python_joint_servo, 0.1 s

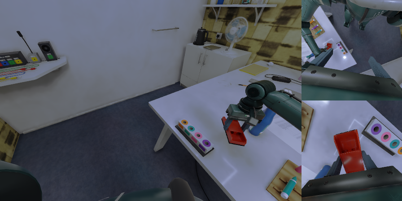R joints 63 44 -60 85 69 -99 36, 518 -283 124, 0 -2 -100, 2 100 -2, 57. L joints 156 0 -99 58 -26 115 -112, 286 -30 613, 0 0 -100, 0 100 0, 110. Torso joints 379. Base. Head 12 39. Camera 112 18 558, 76 16 -63, 21 -98 0
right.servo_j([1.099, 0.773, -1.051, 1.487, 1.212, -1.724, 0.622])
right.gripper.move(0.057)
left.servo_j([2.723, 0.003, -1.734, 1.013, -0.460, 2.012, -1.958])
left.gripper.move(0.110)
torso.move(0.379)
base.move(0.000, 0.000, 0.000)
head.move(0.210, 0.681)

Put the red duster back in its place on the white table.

right.servo_j([1.099, 0.773, -1.050, 1.486, 1.213, -1.723, 0.621])
right.gripper.move(0.047)
base.move(0.008, 0.003, -0.074)
head.move(0.207, 0.679)
